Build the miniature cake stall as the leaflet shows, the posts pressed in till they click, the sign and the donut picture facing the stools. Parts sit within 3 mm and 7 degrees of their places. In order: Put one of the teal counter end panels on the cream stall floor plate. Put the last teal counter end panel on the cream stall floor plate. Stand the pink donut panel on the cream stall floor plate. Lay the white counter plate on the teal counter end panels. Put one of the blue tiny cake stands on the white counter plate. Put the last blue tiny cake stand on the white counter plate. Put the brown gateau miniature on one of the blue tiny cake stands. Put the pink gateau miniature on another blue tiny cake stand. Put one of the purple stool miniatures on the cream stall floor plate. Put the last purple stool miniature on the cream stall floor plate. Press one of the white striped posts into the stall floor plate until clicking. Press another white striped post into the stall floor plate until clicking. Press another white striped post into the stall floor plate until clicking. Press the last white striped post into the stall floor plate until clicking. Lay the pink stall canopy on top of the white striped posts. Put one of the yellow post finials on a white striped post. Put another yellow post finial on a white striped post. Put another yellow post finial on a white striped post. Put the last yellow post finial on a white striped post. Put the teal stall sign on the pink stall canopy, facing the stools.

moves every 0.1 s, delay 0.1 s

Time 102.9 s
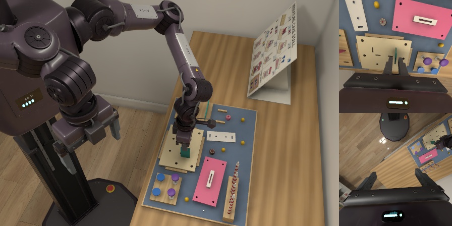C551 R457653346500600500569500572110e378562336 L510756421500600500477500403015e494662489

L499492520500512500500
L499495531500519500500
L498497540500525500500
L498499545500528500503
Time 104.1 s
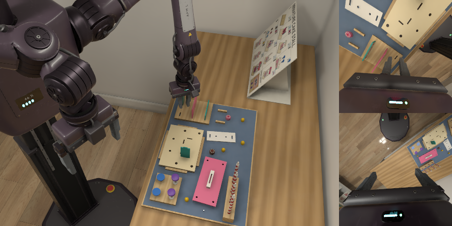C551 R457653346500600500569500572110e378562336 L510753473500600500402500481020e503608482

L499500542499527499500
L499501536500523499500
L499503524500515500500
L498505513500508500500
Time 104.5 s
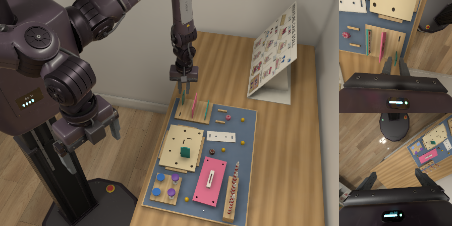C551 R457653346500600500569500572110e378562336 L510753489500600500401500516020e503608481

L498504505
L499503501
hold
hold
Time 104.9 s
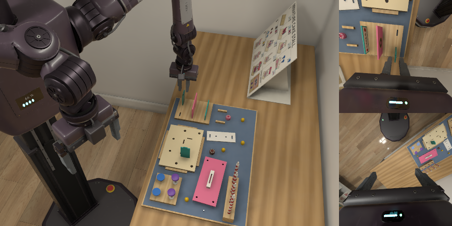C551 R457653346500600500569500572110e378562336 L510756493500600500403500523020e503611482

hold
L498509500
L498519500
L499520500
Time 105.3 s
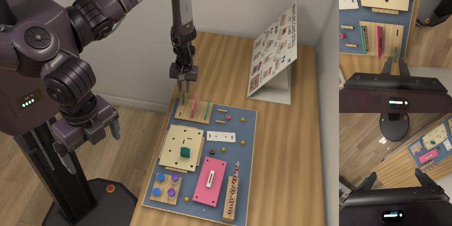C551 R457653346500600500569500572110e378562336 L510757493500600500403500523020e503612483

L499514501
L499506500
L498501499
hold
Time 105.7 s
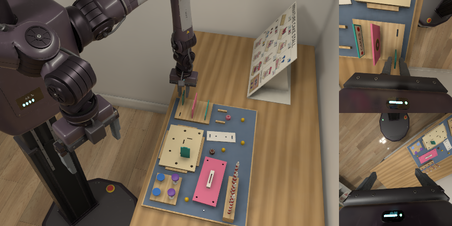C551 R457653346500600500569500572110e378562336 L510764493500600500403500523020e502619487

L498499499500500500480
L499499500
hold
hold
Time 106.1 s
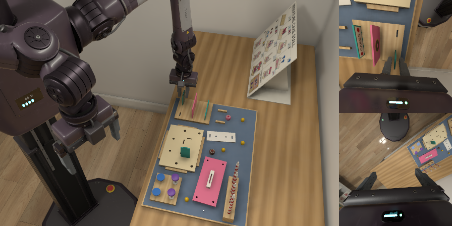C551 R457653346500600500569500572110e378562336 L510764493500600500403500523020e502619487

hold
hold
hold
hold
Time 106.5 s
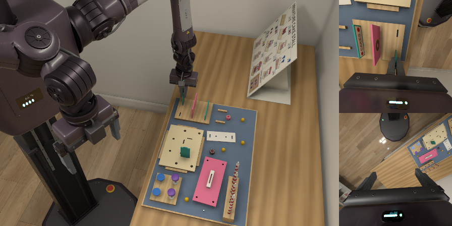C551 R457653346500600500569500572110e378562336 L510764493500600500403500523003e502619487

L499493500
L499488500
L498486499
L498486497500498500500
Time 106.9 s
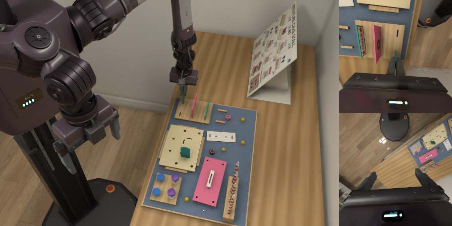C551 R457653346500600500569500572110e378562336 L510761493500600500403500523003e503617486

L500487490500491500500
L501489484500485500500
L502491475500478500500
L501492469500472500500
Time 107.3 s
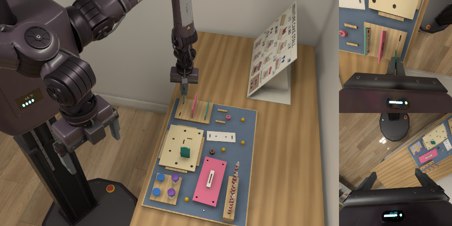C551 R457653346500600500569500572110e378562336 L511756487500600500400500506003e503611483

L502494466500469500500
L502497465500469500500
L502498465500469500500
L502499465500468500500
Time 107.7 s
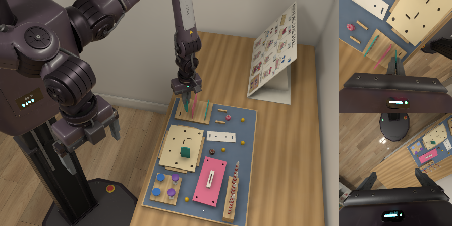C551 R457653346500600500569500572110e378562336 L512754472500600500408500461003e502610485

L503501465500468499500
L502502465500468500500
L502502465500468500500
L503503466500469500500
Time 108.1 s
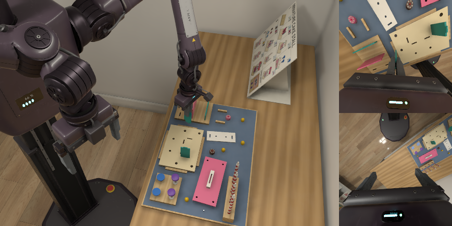C551 R457653346500600500569500572110e378562336 L514755455500600500442500418003e500620491

L502503469500472499500
L501504475500477499500
L500506483500484500500
L499507490500491500500
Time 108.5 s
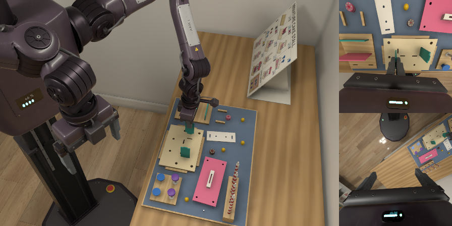C551 R457653346500600500569500572110e378562336 L515757444501600500472500404003e499631493

L499505496
L499503499
L499501500
hold
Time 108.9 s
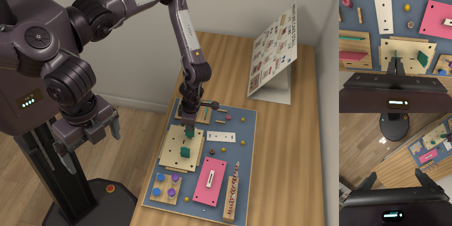C551 R457653346500600500569500572110e378562336 L515760442501600500477500403003e498638494

hold
L499501500
L499503500
L499503500
L498502500
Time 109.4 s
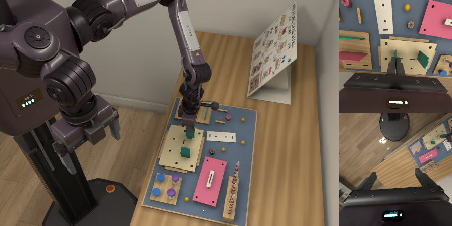C551 R457653346500600500569500572110e378562336 L516761442501600500477500403003e497640494

L498503500
L498503500
L499501501
hold
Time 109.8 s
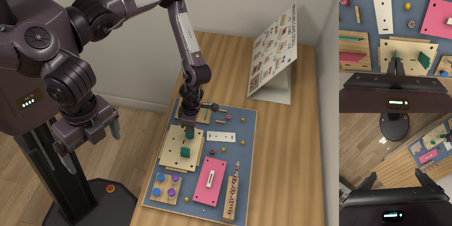C551 R457653346500600500569500572110e378562336 L515762443501600500477500403003e497641494

L499499500
hold
hold
L499501500
L499503500
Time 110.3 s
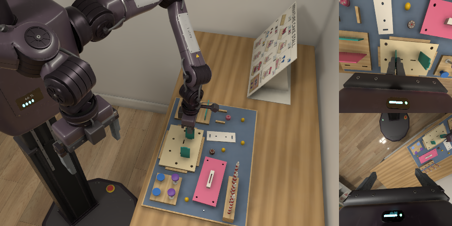C551 R457653346500600500569500572110e378562336 L516762443501600500477500403003e497641494

hold
L498501500500500500512
hold
hold
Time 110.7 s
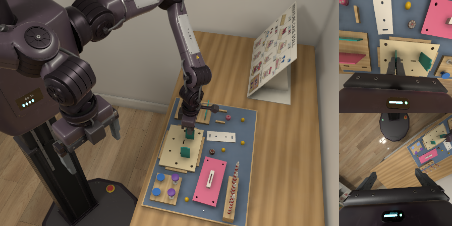C551 R457653346500600500569500572110e378562336 L515764443501600500477500403003e497642494

L499499500
hold
hold
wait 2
L499493500
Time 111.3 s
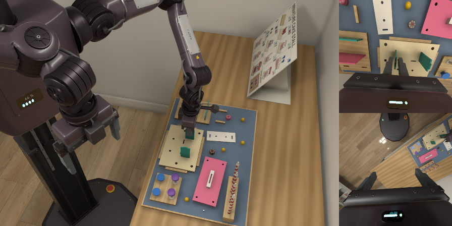C551 R457653346500600500569500572110e378562336 L516764442501600500477500403015e496643494

L498486500
L498481500
L498479501500499500500
L499482502500498500500
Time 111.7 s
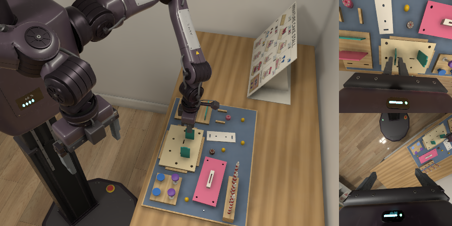C551 R457653346500600500569500572110e378562336 L515758442501600500477500403015e498637494

L499487504500496500500
L500491510500489500500
L502494516500482500500
L502497521500476500500
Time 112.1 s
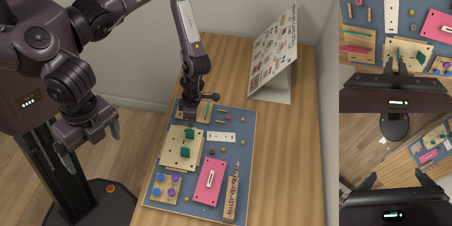C551 R457653346500600500569500572110e378562336 L516753446501600500489500401015e499628493

L502499524500472500503
L503499526500470500500
L503500527500469500505
L503501527500469500500
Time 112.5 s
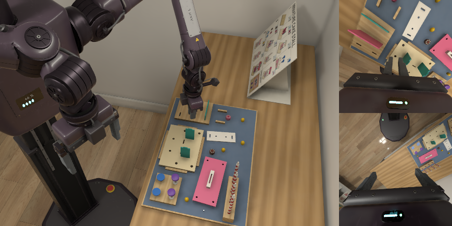C551 R457653346500600500569500572110e378562336 L518752456500600500532500405016e499619491

L503501526500469500500
L503501526500469500500
L503501526500469499500
L503501526500469499500
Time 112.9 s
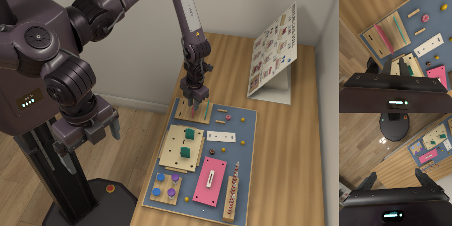C551 R457653346500600500569500572110e378562336 L520753468500600500572500430020e498615491

L503501526500470500500
L502502523500474500500
L502503518500479500500
L501504512500486500500
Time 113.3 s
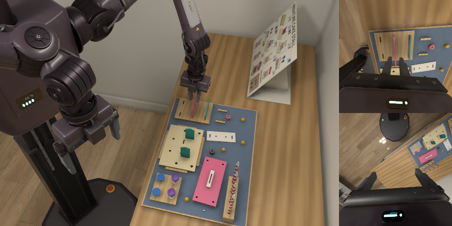C551 R457653346500600500569500572110e378562336 L521755478500600500594500466020e497614491

L499505507500492500500
L499505502
L498503500
L498501500
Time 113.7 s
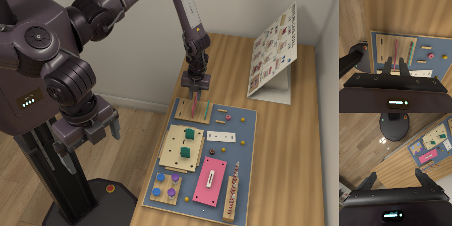C551 R457653346500600500569500572110e378562336 L522757481500600500597500477020e497616492

hold
hold
hold
L499509500
L499519500
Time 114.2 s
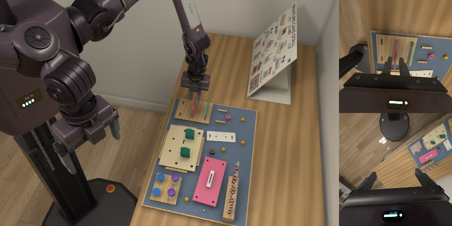C551 R457653346500600500569500572110e378562336 L522758481500600500597500476020e497616492

L498520500
L499514500
L499507500
L498501500
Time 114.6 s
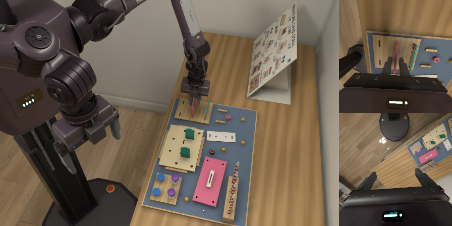C551 R457653346500600500569500572110e378562336 L522766481500600500597500476020e498624494

hold
L498498500500499499480
hold
L499499500500500500500
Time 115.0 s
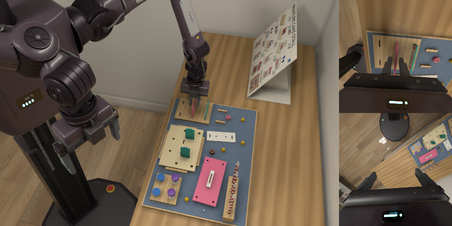C551 R457653346500600500569500572110e378562336 L521766481501600500597499477020e498625494

hold
hold
hold
hold
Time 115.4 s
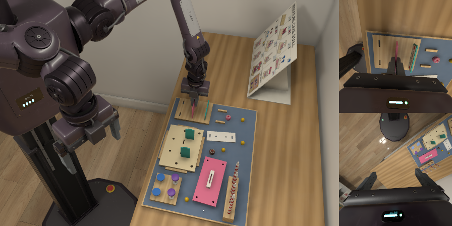C551 R457653346500600500569500572110e378562336 L522766481500600500597500477003e498625494

hold
hold
hold
L499494500
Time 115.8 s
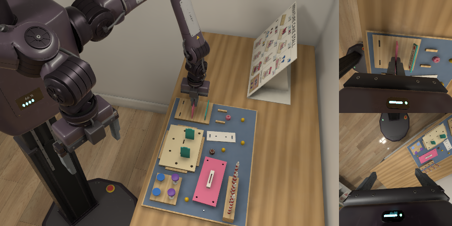C551 R457653346500600500569500572110e378562336 L522766481500600500597500477003e498625494

L499489500
L498487500
L497487498
L495488492
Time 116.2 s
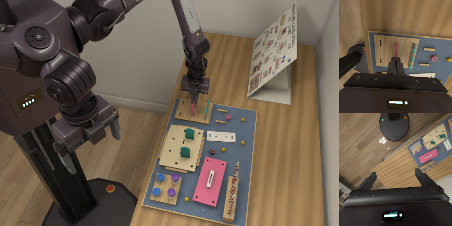C551 R457653346500600500569500572110e378562336 L521762481500600500597500477003e498621493

L491490485
L485493476
L481496468
L479498462
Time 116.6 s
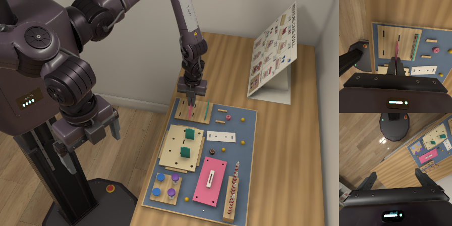C551 R457653346500600500569500572110e378562336 L517758473500600500597500477003e498618493

L479499459
L479499459
L481500458
L484500457
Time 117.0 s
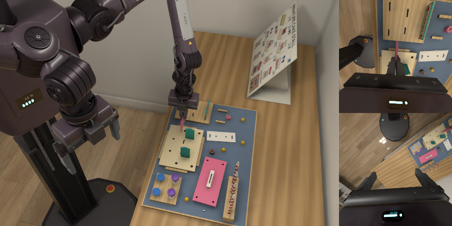C551 R457653346500600500569500572110e378562336 L508758455500600500597500477003e498623494

L487499458
L493500462
L499502468
L503504480
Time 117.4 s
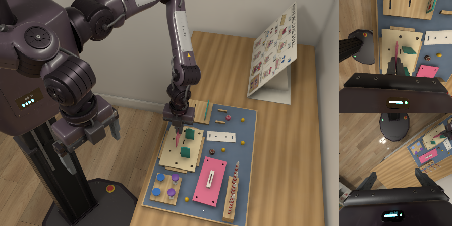C551 R457653346500600500569500572110e378562336 L505758436500600500597500477003e498641493

L504506491
L502506497
L500504499
hold
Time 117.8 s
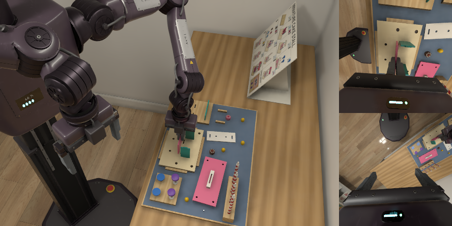C551 R457653346500600500569500572110e378562336 L506761433500600500597500477003e498646492

hold
hold
L501500499
L503501499
L502501499
